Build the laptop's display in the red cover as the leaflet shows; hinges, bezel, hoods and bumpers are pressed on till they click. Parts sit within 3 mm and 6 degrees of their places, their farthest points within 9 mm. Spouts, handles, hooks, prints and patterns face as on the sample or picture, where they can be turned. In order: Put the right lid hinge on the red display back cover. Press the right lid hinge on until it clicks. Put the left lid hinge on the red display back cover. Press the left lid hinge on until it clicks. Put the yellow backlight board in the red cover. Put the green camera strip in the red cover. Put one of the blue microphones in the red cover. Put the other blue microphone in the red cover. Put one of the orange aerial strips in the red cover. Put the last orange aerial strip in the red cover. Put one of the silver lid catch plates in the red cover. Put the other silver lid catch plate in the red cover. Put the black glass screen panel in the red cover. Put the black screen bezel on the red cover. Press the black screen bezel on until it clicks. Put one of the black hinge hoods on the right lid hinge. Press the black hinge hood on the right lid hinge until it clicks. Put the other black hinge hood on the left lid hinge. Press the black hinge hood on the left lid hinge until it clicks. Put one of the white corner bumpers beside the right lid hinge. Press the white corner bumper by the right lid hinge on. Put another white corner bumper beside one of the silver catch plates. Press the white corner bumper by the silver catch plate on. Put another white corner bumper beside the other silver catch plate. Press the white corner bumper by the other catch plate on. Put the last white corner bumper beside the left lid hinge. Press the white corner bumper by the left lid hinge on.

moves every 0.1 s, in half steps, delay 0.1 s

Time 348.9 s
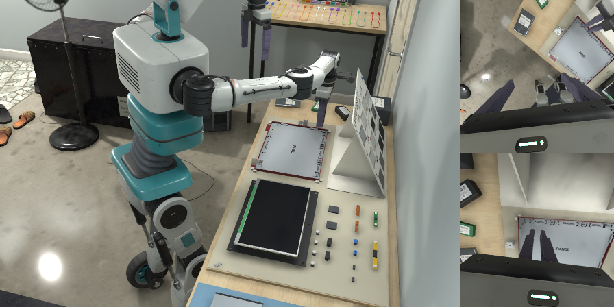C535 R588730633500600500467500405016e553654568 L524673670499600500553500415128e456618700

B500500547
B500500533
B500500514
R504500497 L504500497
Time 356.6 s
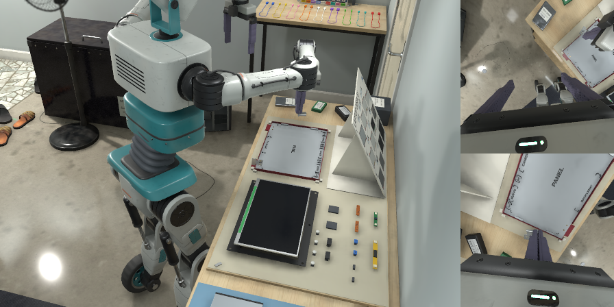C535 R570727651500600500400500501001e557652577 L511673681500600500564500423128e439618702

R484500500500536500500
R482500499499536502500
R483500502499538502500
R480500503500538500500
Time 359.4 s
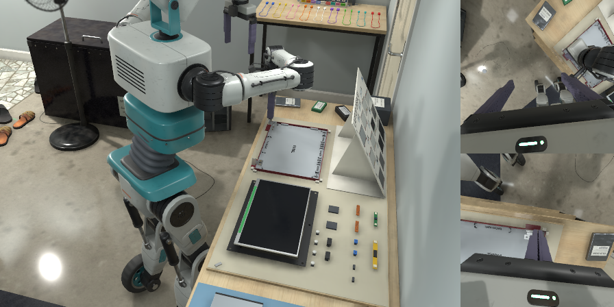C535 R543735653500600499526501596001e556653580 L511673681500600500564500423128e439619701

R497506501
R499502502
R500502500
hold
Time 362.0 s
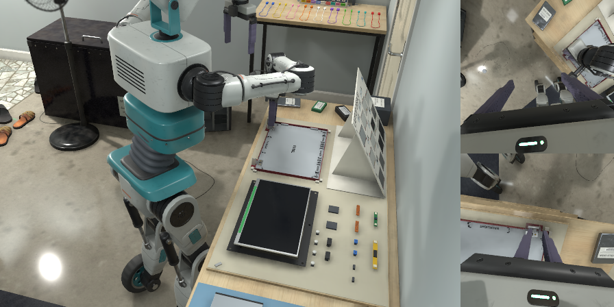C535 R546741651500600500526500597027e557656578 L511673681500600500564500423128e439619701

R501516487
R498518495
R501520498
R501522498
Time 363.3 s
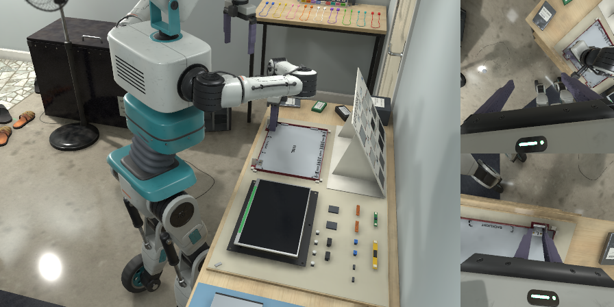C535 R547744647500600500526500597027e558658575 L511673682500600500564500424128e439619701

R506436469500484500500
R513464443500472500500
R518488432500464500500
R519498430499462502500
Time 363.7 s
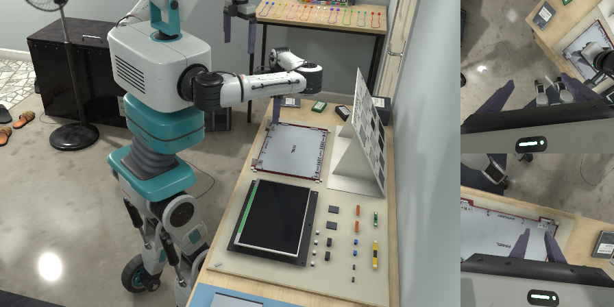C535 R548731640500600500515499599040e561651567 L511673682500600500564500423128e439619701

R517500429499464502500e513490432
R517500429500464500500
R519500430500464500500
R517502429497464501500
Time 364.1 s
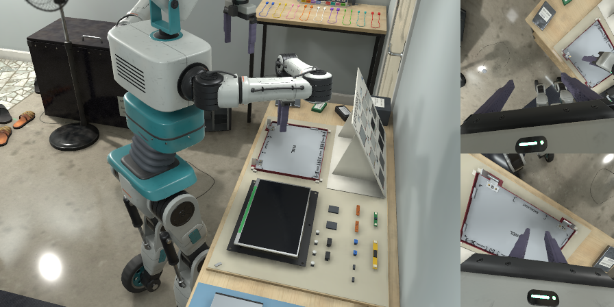C535 R552731625500600501486499599040e564649551 L511673681500600500564500423128e439618702

R517502429498462499500
R519500430498462499500
R519500430500464500500
R517500429499464502500
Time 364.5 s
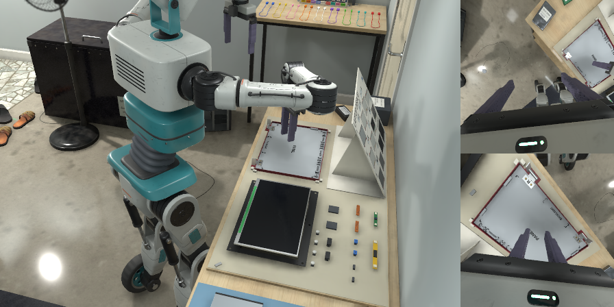C535 R556731609500600501458500591040e564649535 L511673681500600500564500423128e439618702

R517500429497464501500
R519500430498464499500
R519502430500464500500
R517502429500462500500
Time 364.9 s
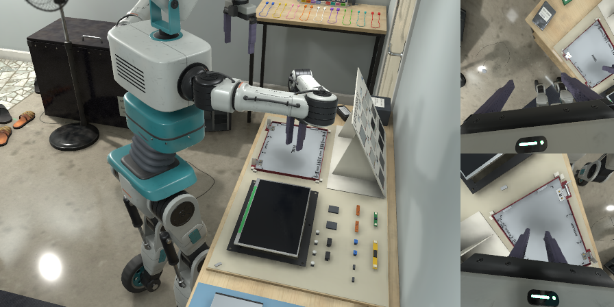C535 R560731593500600500435500576040e560649519 L511673681500600500564500423128e439618702

R517502429498462499500
R517500429498464499500
R516500431499464502500
R519500430499462502500
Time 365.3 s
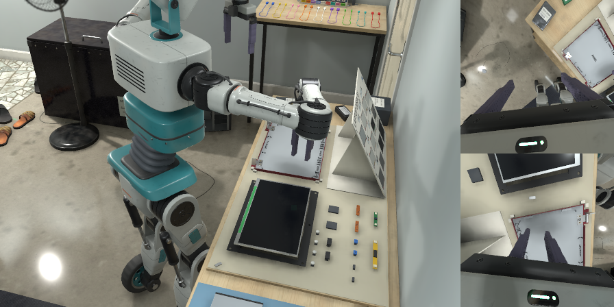C535 R564731578500600501416500554040e553650504 L511673681500600500564500423128e439618702

R519500430498462499500
R517500429498464499500
R517500429500464500500
R519500430500462500500
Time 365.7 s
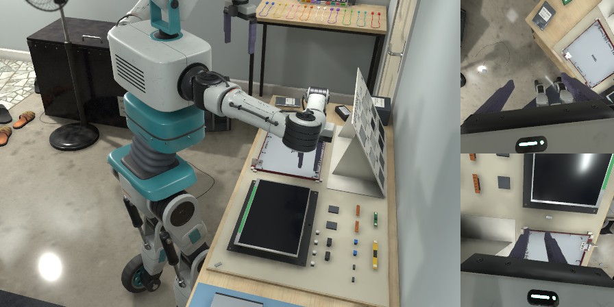C535 R568731562500600500404500529040e544650492 L511673681500600500564500423128e439618702

R519500430500462500500
R519502430498464499500
R518502432498464499500e459510470 Le500502500
R520500431500462500500
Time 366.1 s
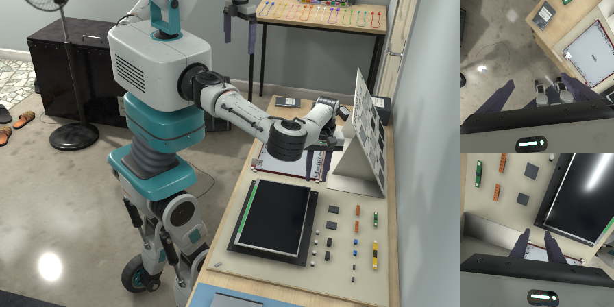C535 R573731546500600501400500501040e534650483 L511673681500600500564500423128e439618702

R522500432500462500500
R525500431497462501500
R528500433498462499500
R532500435498464499500
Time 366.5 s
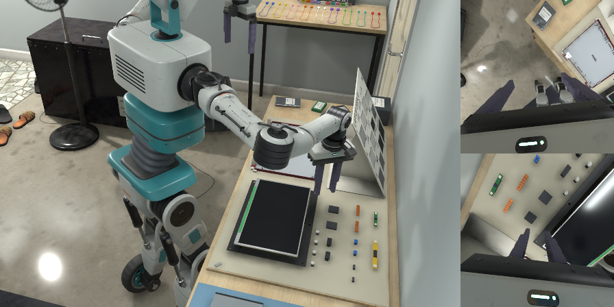C535 R578731531500600501404500472040e526652478 L511673681500600500564500424128e439618702

R532500435498464499500
R532500435500462500500
R532500435500462500500e492508498
R533500436498462499500
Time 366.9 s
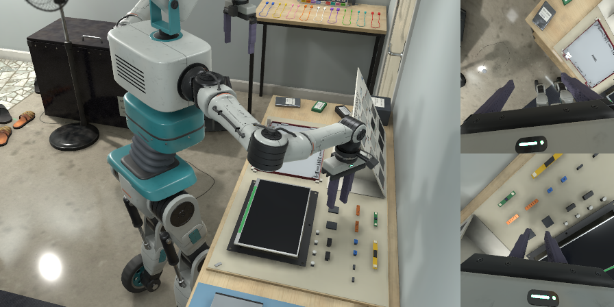C535 R585731517500600501416500446040e523651476 L511673681500600500564500423128e439618702

R533500436498462499500
R532502435498464499500
R533500436498464499500
R533500436498462499500
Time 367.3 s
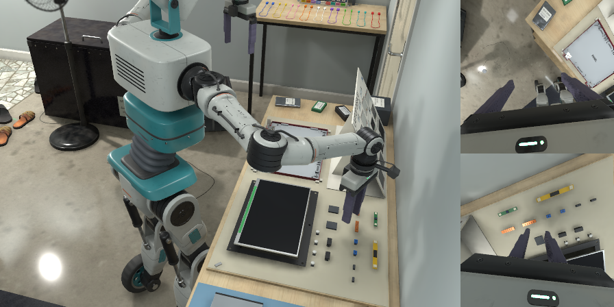C535 R592731502500600500434500425040e523652476 L511673681500600500564500423128e439618702

R532500435500462500500
R532502435500462500500
R535508437498464499500
R532514442498468499500
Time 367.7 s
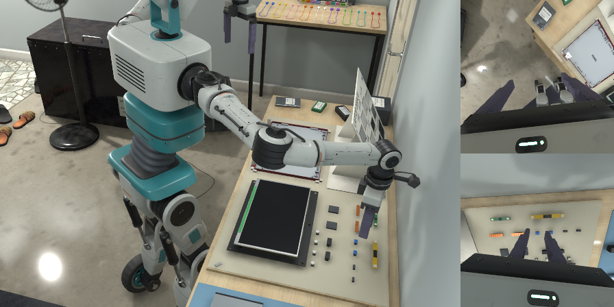C535 R600731488499600501458500409040e527651478 L511673681500600500564500423128e439618702

R527524460499480497500
R520532481499490497500
R513524493498496499500
R506514497
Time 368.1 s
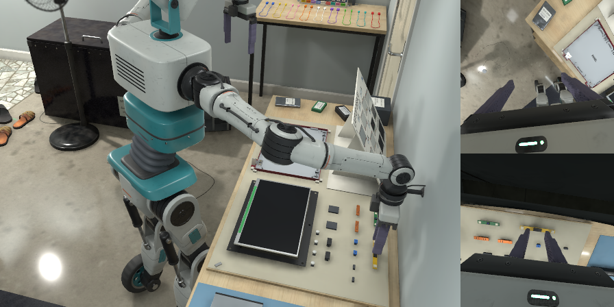C535 R605736479500600501474501404040e533651482 L511673681500600500564500423128e439618702

R503508499
hold
hold
hold
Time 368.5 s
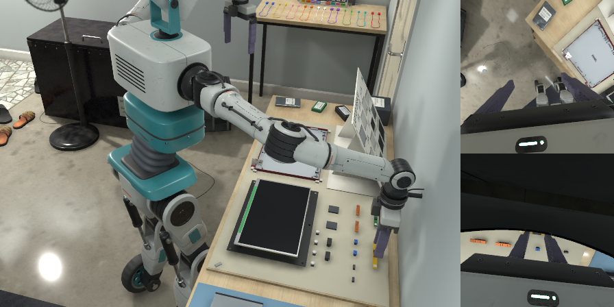C535 R606738479500600500474500403040e534651483 L511673681500600500564500423128e439618702

R500512500
R500522500
R498522499
R500516500
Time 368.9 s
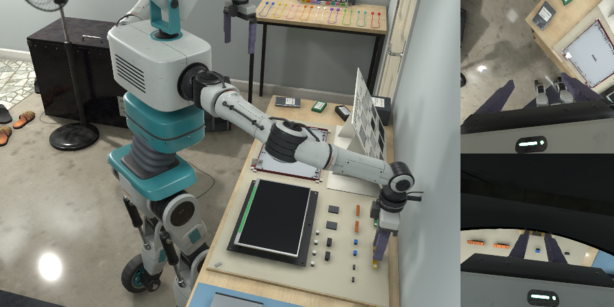C535 R606741479500600500474500404040e535651483 L511673681500600500564500423128e439618702

R500510500
R500504500
hold
R500500500500500500481
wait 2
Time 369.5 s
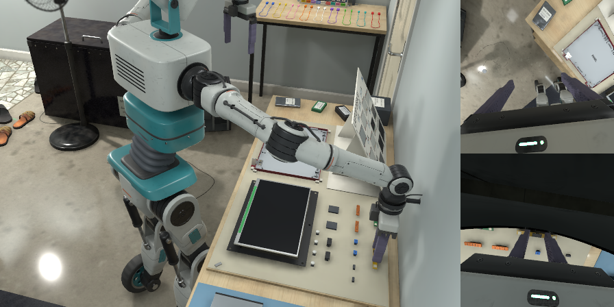C535 R606743479500600500474500403040e535651484 L511673681500600500564500423128e439618702

hold
hold
hold
R500482500
R498462503
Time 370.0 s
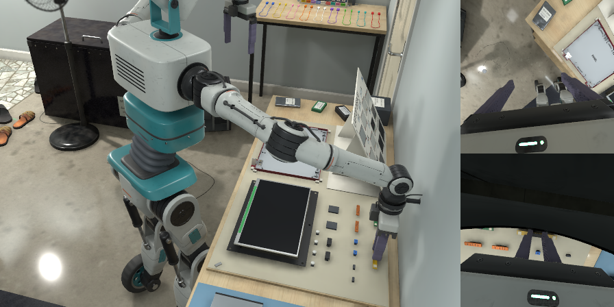C535 R606743479500600500474500404025e535651484 L511673681500600500564500423128e439618702

R490446522e473504483
R479442541e467508477
R468462565e466508479
R457488586
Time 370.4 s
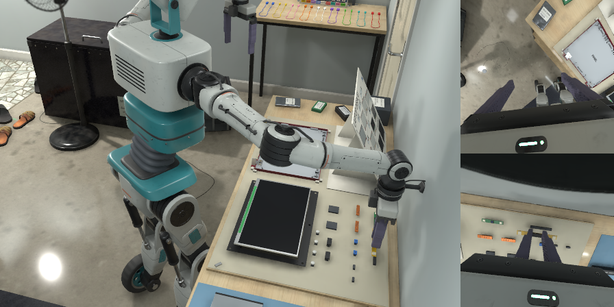C535 R604732484501600500474500404025e530652480 L511673681500600500564500424128e439618702

R453500595
R452500597
R451500596
R451502596e500502500
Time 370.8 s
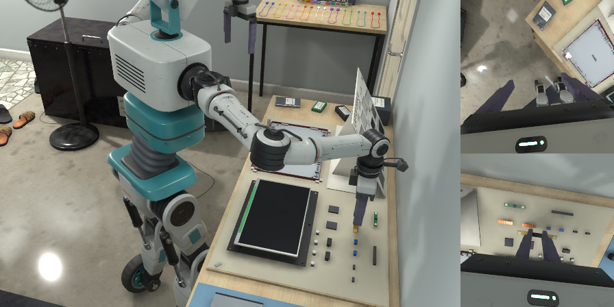C535 R594731503501600499474499404025e524652476 L511673681500600500564500423128e439618702

R452502597e509502505
R452502597e514500508
R453500595e523498513
R453500595e530498519
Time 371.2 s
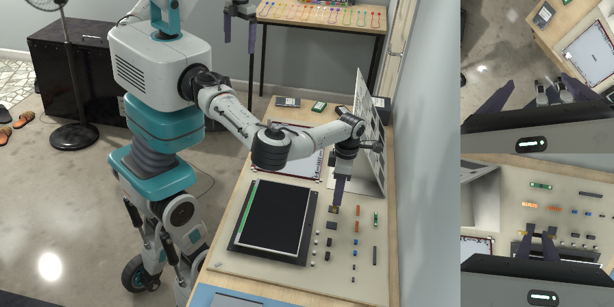C535 R583731524501600499474500404025e526652477 L511673681500600500564500423128e439618702

R453500595e536498522
R453500595
R452500594
R453500595
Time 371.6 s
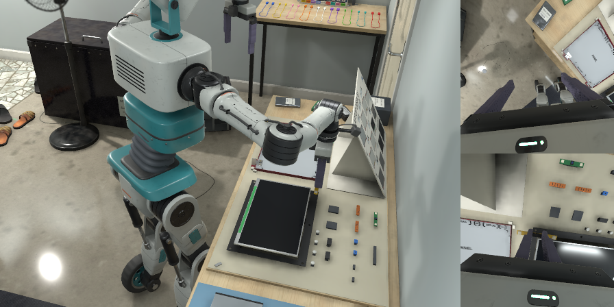C535 R573731545501600499474500404025e534651482 L511673681500600500564500424128e439619702

R453500595
R453500595
R453500595e560492568
R452500594e558492576
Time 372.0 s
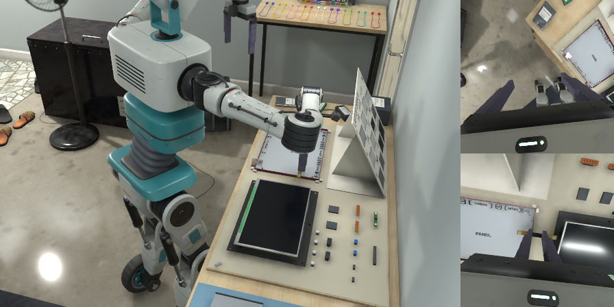C535 R562731567501600499474500403025e546650495 L511673681500600500564500423128e439618702

R453500595e554494588
R453500595e547494595
R453500595e543496600
R454500594e534498604
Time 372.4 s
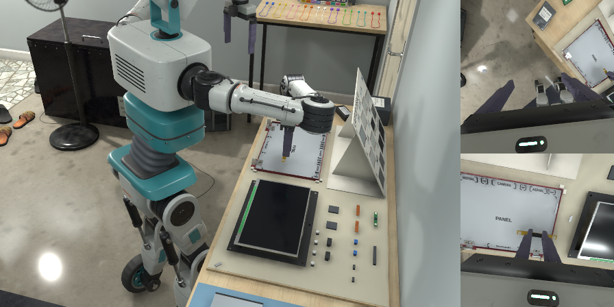C535 R551731588500600499474499403025e559649515 L511673681500600500564500424128e439618702

R452500594e525500606
R454502594e518502604
R464514585e508508596
R474530570e501516576
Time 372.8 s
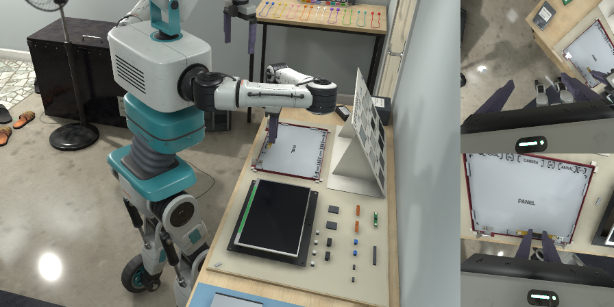C535 R541731608500600499474499404025e564649539 L511673681500600500564500423128e439618702

R493540537e499522538
R508536511e500518504
R510526499e500510496
R506516497
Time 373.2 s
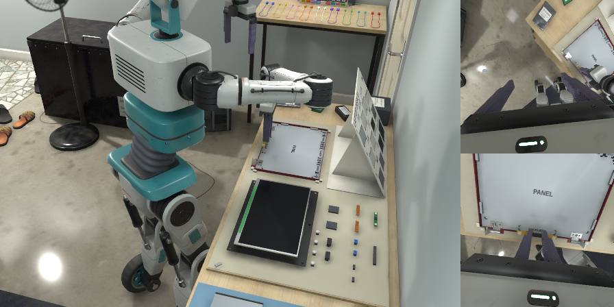C535 R538738618500600500474500404025e564653550 L511673681500600500564500423128e439618702

hold
R503502499
R501502498
hold
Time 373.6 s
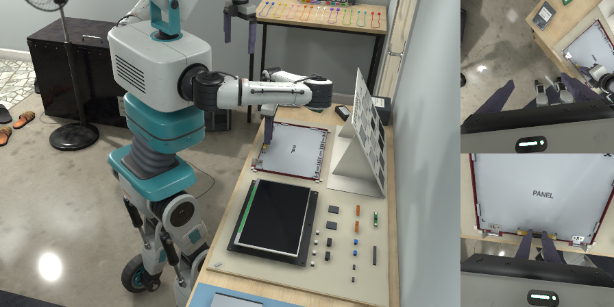C535 R539740618500600500474500404025e564653550 L511673681500600500564500424128e439618702

hold
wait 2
R500508500
R500514500
R500512500
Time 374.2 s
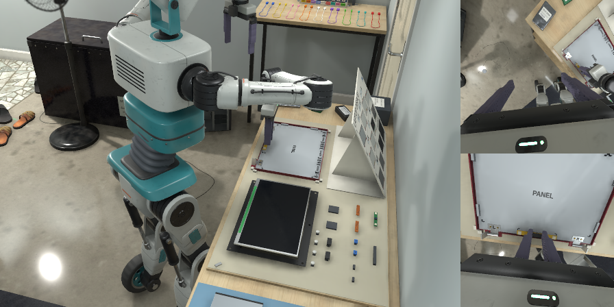C535 R539741618500600500474500404025e564654550 L511673681500600500564500423128e439618702

R500508500
R500508500
R500508500
hold
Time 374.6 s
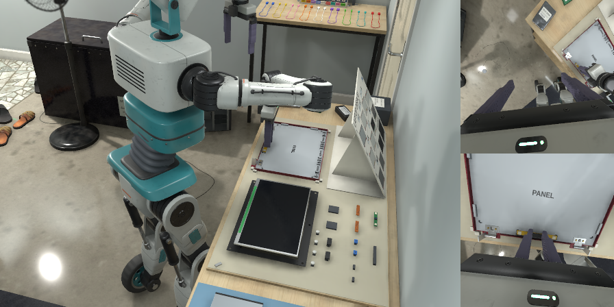C535 R539743618500600500474500404025e564655550 L511673681500600500564500423128e439618702

R500502500500500500510
R500500500500500500503
hold
hold
hold
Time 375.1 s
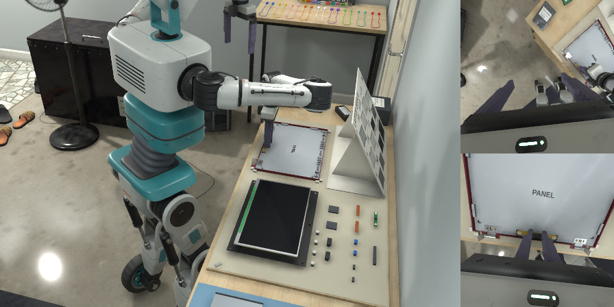C535 R539744618500600500474500403028e564655550 L511673681500600500564500423128e439618702

hold
hold
R500482500
R501462498
R506442485
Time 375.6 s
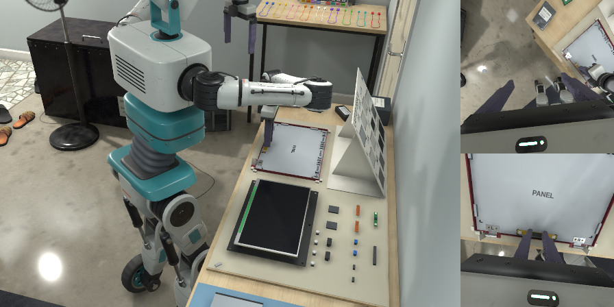C535 R539741618500600500474500403028e564654550 L511673681500600500564500423128e439619702

R514436467500500500487
R525458439
R536486415
R542498404
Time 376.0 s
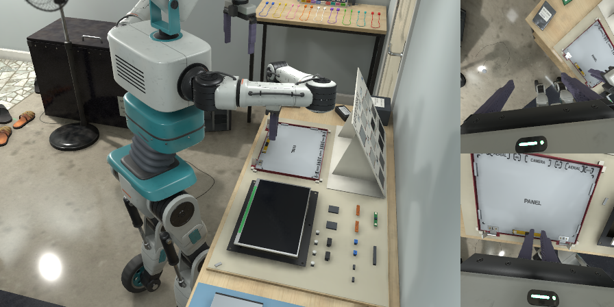C535 R543731608500600501474501403015e564649539 L510673682500600500564500424128e439619702

R542500404
R540502403e464498397
R540502403e457498400
R542500404e451502408
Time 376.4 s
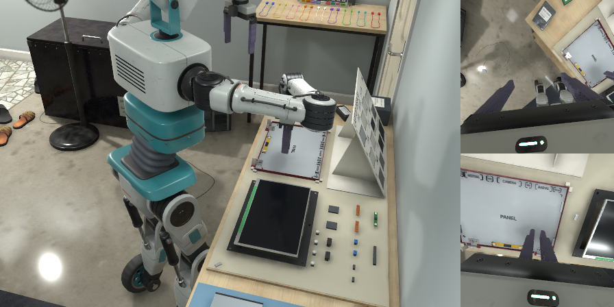C535 R553731586500600501474501403015e559649515 L511673681500600500564500423128e439618702

R542500404e447504415
R542500404
R542500404
R541502406
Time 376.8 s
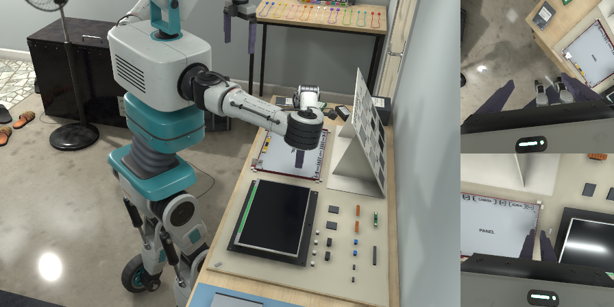C535 R562731565500600501474501403015e547650495 L511673681500600500564500423128e439618702

R543502407
R547500407
R553500410
R560500417e473506483
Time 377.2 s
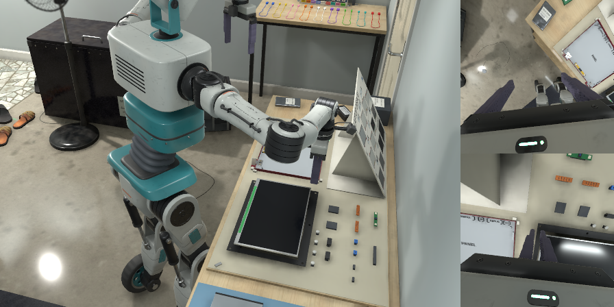C535 R573731544500600501474501404015e534651483 L511673681500600500564500423128e439618702

R570500424e490508497
R578500434e509502505
R585500442e522498517
R588502449
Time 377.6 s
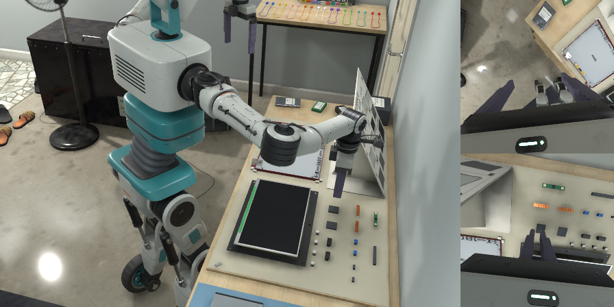C535 R589731528499600501474501404015e531651481 L511673681500600500564500423128e439618702

R591502452
R587508455
R578518463
R554526477
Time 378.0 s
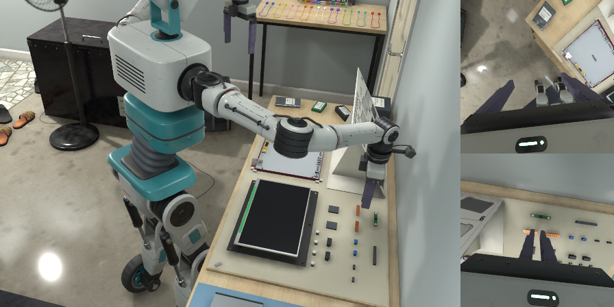C535 R608732518499600501474501404015e539651487 L511673681500600500564500423128e439618702

R529528489
R514522496
R507514499
R503508499
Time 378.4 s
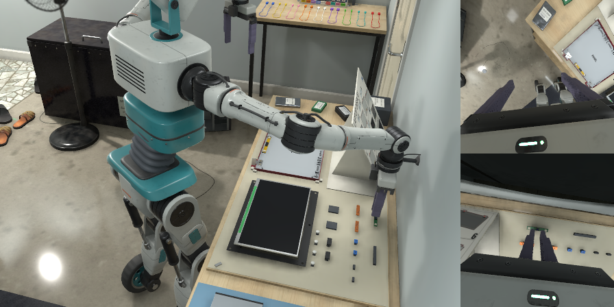C535 R614737516500600500474500403015e545651493 L511673681500600500564500424128e439618702

R502504501
hold
hold
hold
R499512502
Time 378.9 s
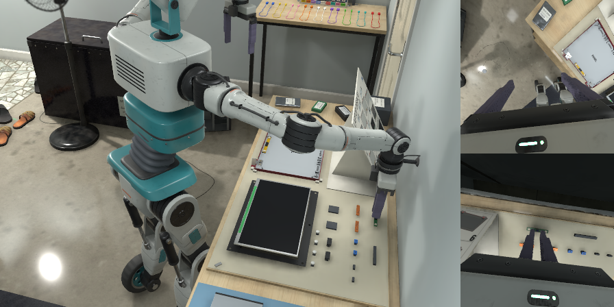C535 R614738516500600500474500403015e545651493 L511673681500600500564500424128e439618702

R499522502
R499522502
R500516500
R500510500
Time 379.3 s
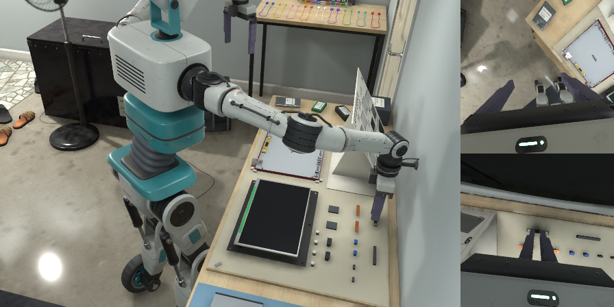C535 R614742516500600500474500403015e546652494 L511673681500600500564500423128e439618702

hold
hold
R500500500500500500492
hold
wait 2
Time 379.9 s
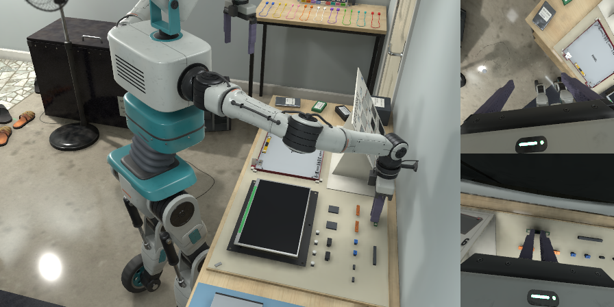C535 R614743516500600500474500403015e546652494 L511673681500600500564500423128e439618702

hold
hold
hold
R501500498500500500497
hold
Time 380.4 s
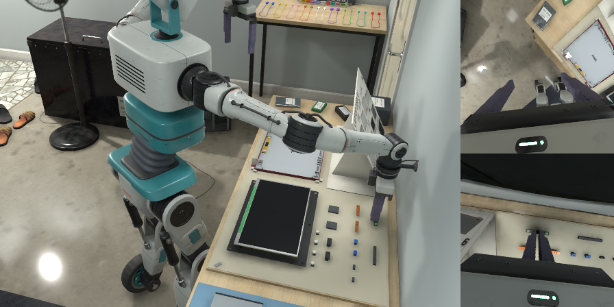C535 R614743516500600500474500403007e546652494 L511673681500600500564500423128e439618702

hold
hold
R500484500
R496464503
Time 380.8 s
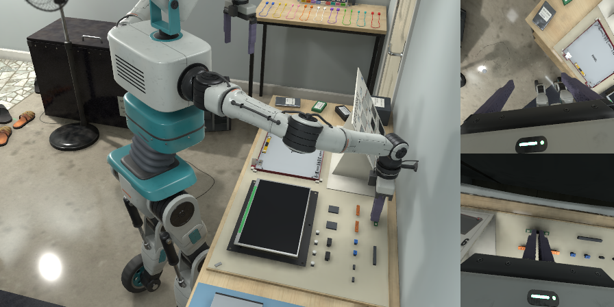C535 R614743516500600500474500403007e546652494 L511673681500600500564500423128e439618702

R482446508
R462440515
R436460524
R414488534
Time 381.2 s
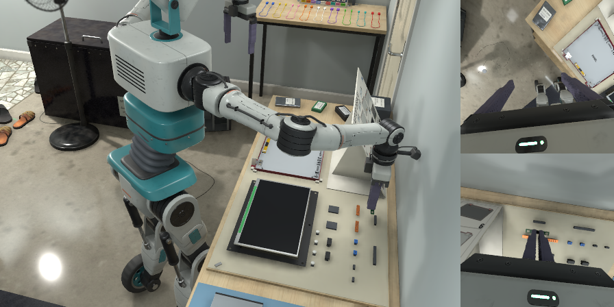C535 R609731518501600500474500403007e542651489 L511673681500600500564500424128e439618702

R405500539
R404502540e452510466 Le500500500
R406502546
R412502554
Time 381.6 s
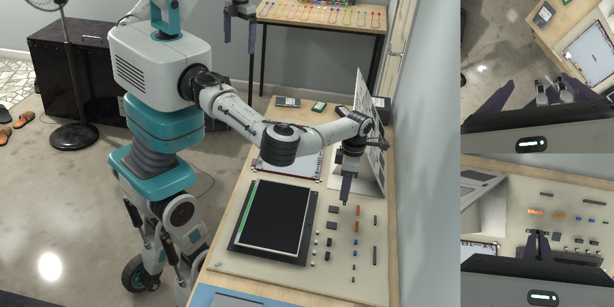C535 R588731527501600500474500403007e531652480 L511673681500600500564500423128e439618702

R430502568
R450502585
R478500597
R500500603
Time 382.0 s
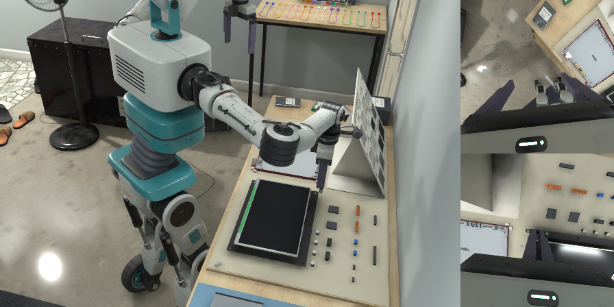C535 R574731543501600500474500404007e531651480 L510673681500600500564500423128e439618702

R510502604
R516500603
R517500601e568490579
R517500601e559486583 Le497496501
